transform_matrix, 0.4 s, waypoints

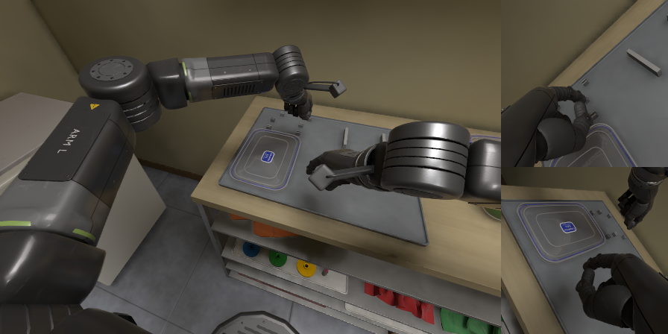R 402 -29 974, 0 0 -100, 88 48 0, 0, tips 33 78 95, 29 110 122, 5 40 64, -10 37 59, -22 38 54. L 636 73 962, 0 0 -100, -99 13 0, 0, tips 33 -78 95, 29 -110 121, 6 -40 64, -10 -38 59, -22 -38 55. Base. Head 19 43. Camera 112 28 1335, 63 24 -74, 33 -94 -3
right matrix: -0.484 0.875 -0.002 0.402 0.875 0.484 -0.004 -0.029 -0.003 -0.004 -1.000 0.974; gripper: 0.000; thumb: 0.033 0.078 0.095; index: 0.029 0.110 0.122; middle: 0.005 0.040 0.064; ring: -0.010 0.037 0.059; little: -0.022 0.038 0.054
left matrix: -0.129 -0.992 -0.002 0.636 -0.992 0.129 0.000 0.073 0.000 0.002 -1.000 0.962; gripper: 0.000; thumb: 0.033 -0.078 0.095; index: 0.029 -0.110 0.121; middle: 0.006 -0.040 0.064; ring: -0.010 -0.038 0.059; little: -0.022 -0.038 0.055
base: 0.000 0.000 0.000
head: 0.340 0.750

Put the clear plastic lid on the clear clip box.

right matrix: -0.422 0.906 -0.003 0.390 0.906 0.422 -0.001 0.065 0.000 -0.003 -1.000 0.926; thumb: 0.033 0.079 0.095; little: -0.021 0.038 0.054
left matrix: -0.008 -1.000 -0.004 0.653 -1.000 0.008 -0.004 0.137 0.004 0.004 -1.000 0.919; middle: 0.006 -0.040 0.065; ring: -0.009 -0.038 0.060; little: -0.022 -0.038 0.054
